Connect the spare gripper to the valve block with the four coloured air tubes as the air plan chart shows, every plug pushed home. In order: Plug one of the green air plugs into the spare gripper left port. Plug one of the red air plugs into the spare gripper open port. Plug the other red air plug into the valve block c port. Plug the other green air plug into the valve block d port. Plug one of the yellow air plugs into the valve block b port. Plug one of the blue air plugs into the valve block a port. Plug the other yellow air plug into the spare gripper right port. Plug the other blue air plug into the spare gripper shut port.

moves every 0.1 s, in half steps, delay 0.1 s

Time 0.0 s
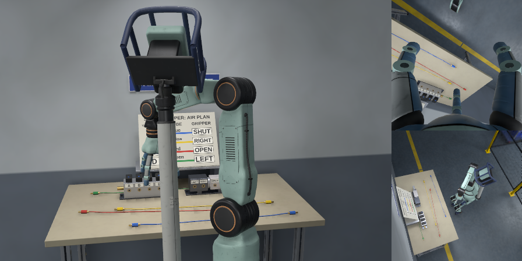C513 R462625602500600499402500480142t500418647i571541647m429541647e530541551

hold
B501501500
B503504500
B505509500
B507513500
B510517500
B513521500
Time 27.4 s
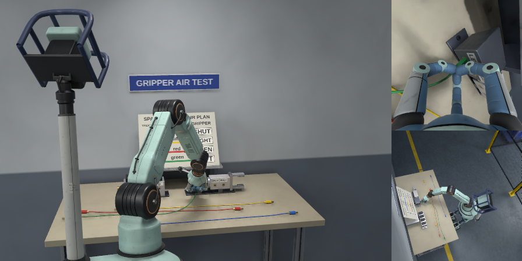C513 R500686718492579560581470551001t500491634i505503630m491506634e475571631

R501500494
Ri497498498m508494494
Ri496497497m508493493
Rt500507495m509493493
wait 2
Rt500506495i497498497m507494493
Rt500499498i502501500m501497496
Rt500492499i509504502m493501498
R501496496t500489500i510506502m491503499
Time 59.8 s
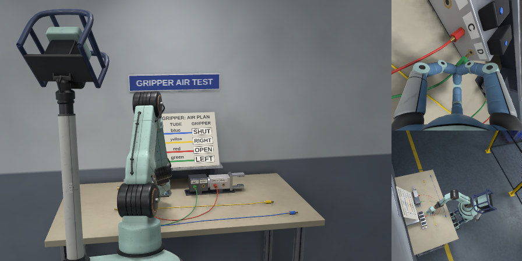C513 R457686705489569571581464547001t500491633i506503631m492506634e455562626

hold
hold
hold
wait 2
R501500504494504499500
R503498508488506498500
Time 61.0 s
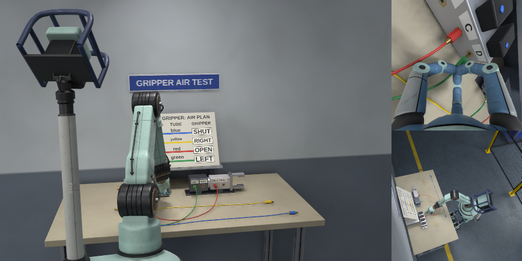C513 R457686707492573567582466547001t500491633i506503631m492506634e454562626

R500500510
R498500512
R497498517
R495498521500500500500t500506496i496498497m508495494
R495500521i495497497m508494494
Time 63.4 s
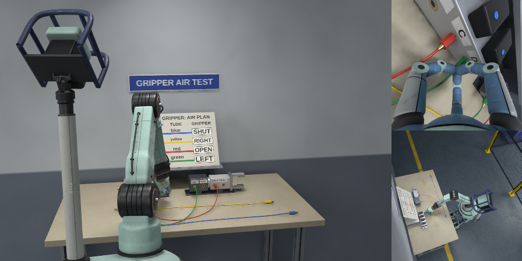C513 R457686711492574567582466547003t500489632i507504630m492505632e454563627

R501478480500498500500
R499472472500490500500t500499499
R497470466500478500500
R490472465500466500500
R482478464500456500500t500500501
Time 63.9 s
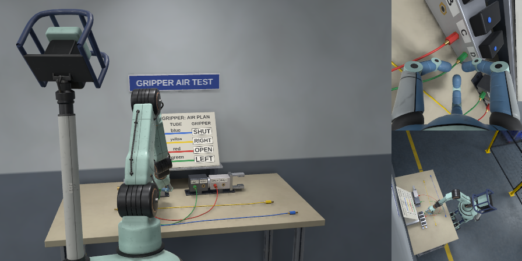C513 R456680705487573567577466553022t500481632i516510633m483510633e454558621

R472486464498452500500t500500501
R464492465498450500500
R461496470498450500500
R459500472498450500500
R459502472498450500500
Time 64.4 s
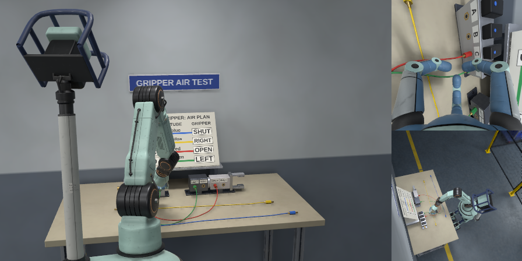C513 R448676695461574555548466581022t500481633i516510633m483510633e457556617

R459502472498450500500
R459502474500450502500
R458506476500450502500
R458510478498450500500
R458514480498450500500
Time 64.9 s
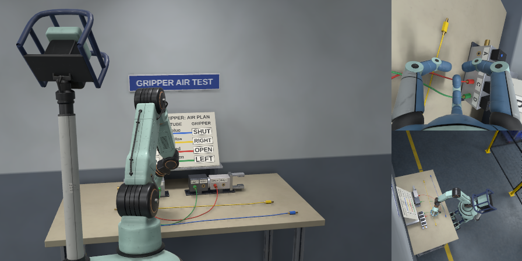C513 R436677687440574531506466594022t500481633i516510633m483510633e458558621

R459522484498452500500
R462528488500452500500
R466530493500458500500
R475528498500466500500
R482524499500478502500
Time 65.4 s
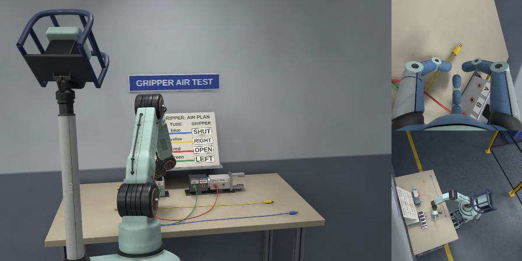C513 R425683682433574502465466587022t500481633i516510633m483510633e456566630

R486522500500490502500
R490514500
hold
hold
R500500500
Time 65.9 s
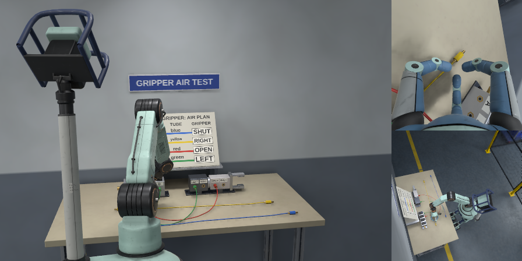C513 R421688682432574494456466583022t500481633i516510633m483510633e455571635

hold
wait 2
R492508501
R480516501
R474522502500498500500
R474524500
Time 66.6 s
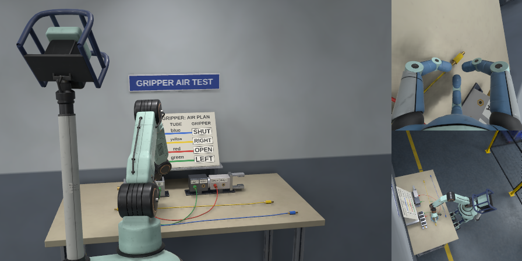C513 R419690682433574494456466583022t500481633i516510633m483510633e454572636

R480524501
R490522502
R496518501
R500514500t500505500i496497500m505497500
R500510500
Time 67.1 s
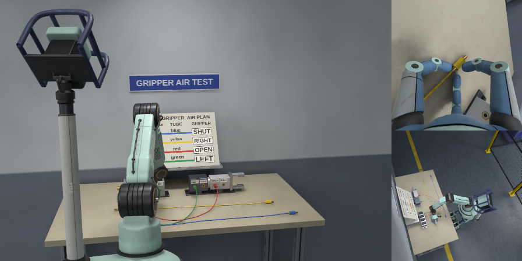C513 R415696682432574494456466583022t500481633i516510633m483510633e452576639

Rt500505500i496497500
R498508502t500504501i495497500m505497500
R498508502t500504501i495497500m505497500
R498508500t500504501i495497500
Rt500499500i499500499m505497499
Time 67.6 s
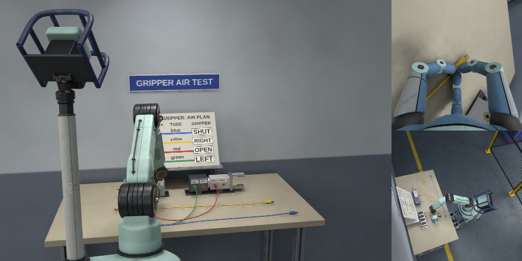C513 R415696682433574494456467583006t500489633i511506633m491506634e452576640

R498506500t500501499i497498498m503498498
Rt500503497i494497496m505497495
R498504500t500505497i492496496m506496495
R498502500i492496495m507496494
Rt500506497m508495494
Rt500506496i492496495
R500502500
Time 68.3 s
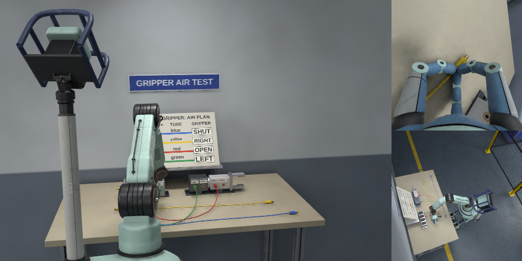C513 R415696682433574494456466583004t500489633i508505631m491505634e452576640

R500500500t500505497i496498499
Ri496498498
Ri497498499
R500498500t500504497i498499499m506495495
R502488502
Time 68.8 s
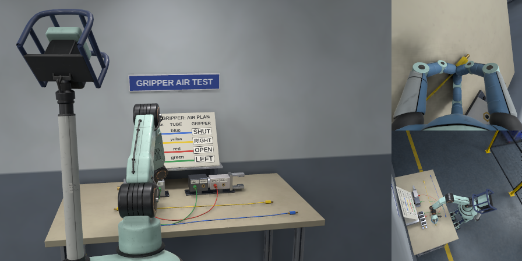C513 R415696682433574494456466583001t500490633i505503630m492506633e452576640

R502476502500504500500
R504470501500516500500
R504468499500530500500
R504466501500540502500
R506462501502546502500
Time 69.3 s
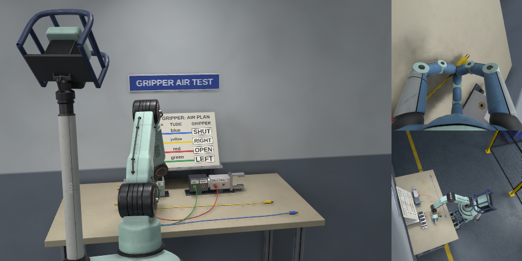C513 R416690683432574502466466588001t500490633i505503630m492506633e452570635

R511460504502548502500
R513460506500548502500
R516466510500548502500
R518472513502548500500
R523478519502548500500
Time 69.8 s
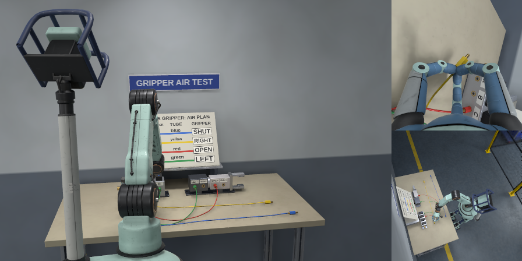C513 R419680685439573532508465593001t500490633i505503630m492506633e451559622

R528484520500548502500
R530492522500548502500
R530498524502548502500
R528504524502548500500t500505497i497498498m507495495
R526510524502550500500i496498498m507495494
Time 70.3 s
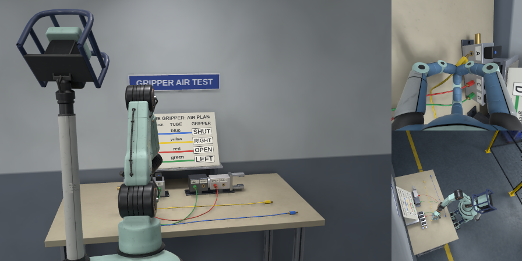C513 R427677692459572557549465580001t500490633i505503630m492506633e449555615

R520520523502550502500t500506496i495498497m508494493
R511530520500548502500
R503534516500538500500
R498532514502526500500
R497522519502514500500t500505497i496498498m507495495
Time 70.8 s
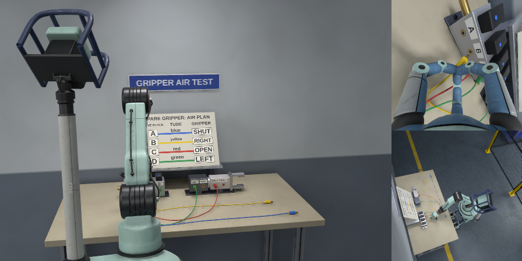C513 R433683698486571569578465552001t500490633i505503630m492506633e444558620

R497512521i497498499m506495495
R498506512t500504497
R499500506
R498500502t500505497
hold
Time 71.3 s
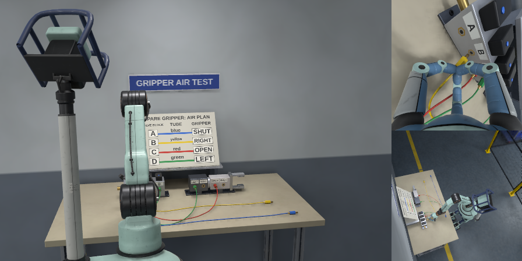C513 R432686701490571570581465547001t500490633i505503631m492506633e442561624

R500500500
hold
hold
R503500504496504499500
R503500508494508499500
R499498508494506499500
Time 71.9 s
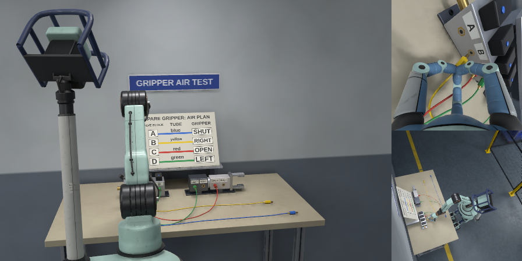C513 R432686702491572569581465546001t500490633i505503631m492506634e442561624

R499498508
R499500508
R499500508
R500500510
R500500510
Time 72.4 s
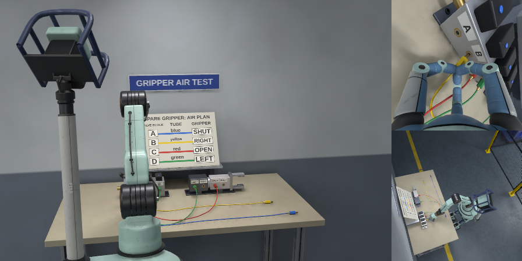C513 R432686704494574567582466545001t500490633i505503631m492506634e442561624

R498500512
R497500517
R497500521
R497500521t500506496i496498497m508494494
R496498523i496498497m509494493
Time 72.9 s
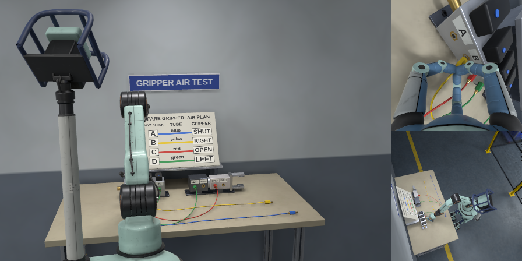C513 R432686707494574567582466545001t500490633i505503630m491505633e442562625

R496500525
R498502523t500507496
R499500516
R499500508
R500500502
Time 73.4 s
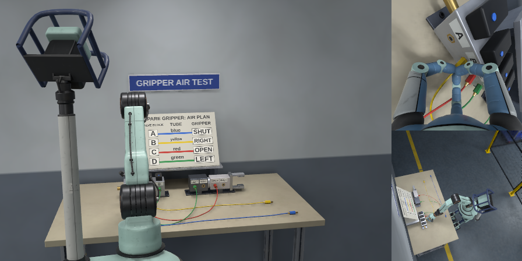C513 R432686708493574567582466546001t500489633i504502629m491505633e441563626

R501500496
R501500494
R501500494t500506496i497498498m508495494
Rm507495495
Rm508495494
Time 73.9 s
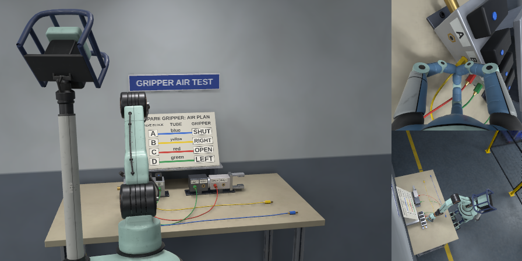C513 R432686708493573567582466545001t500490633i505503630m492506634e441562625

Rt500506496i495498497m508494494
Ri495497497m509494493
hold
Rt500507496
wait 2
Rt500503497i499499498m505496495
Rt500495498i506503500m497500497
Rt500491499i511506501m492503498
R501496496t500490500i510506502m491504499
R500488488
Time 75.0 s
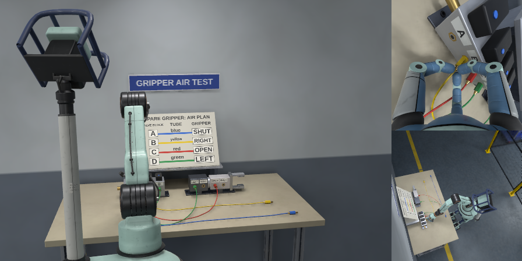C513 R432686707494574567582466545012t500485632i512506631m489507632e442562625

R502478477i503502501
R506468463502488500500
R512464449500476500500
R520470438500464500500t500501500
R525478427500454500500
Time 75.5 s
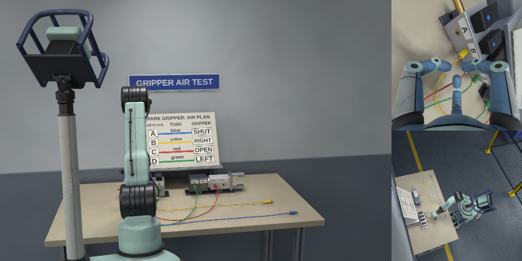C513 R434678698485573567576465555023t500480633i516509632m483510632e444556617

R528490421498450500500
R529500418498448498500
R531502416498446498500
R531502416498448500500
R531504416498448500500
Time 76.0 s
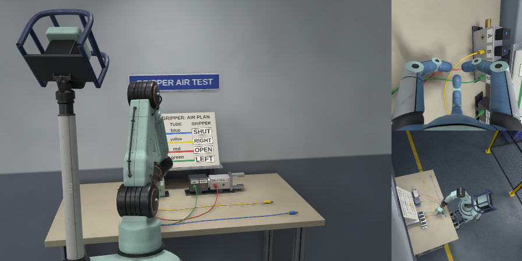C513 R440676677459573555546465582022t500481633i516509632m483510632e454551609

R531504416498446500500
R533504418498446500500
R532504420498446498500
R525512419498446498500
R516522424498448500500
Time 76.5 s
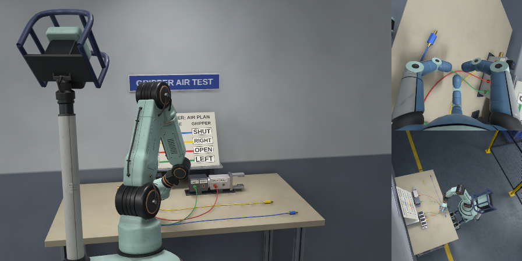C513 R448677652438574526498465594022t500481633i516509632m483510632e463551608

R499536445498452500500
R483546472498460498500
R476542490498474498500
R479530497500486500500
R490518500
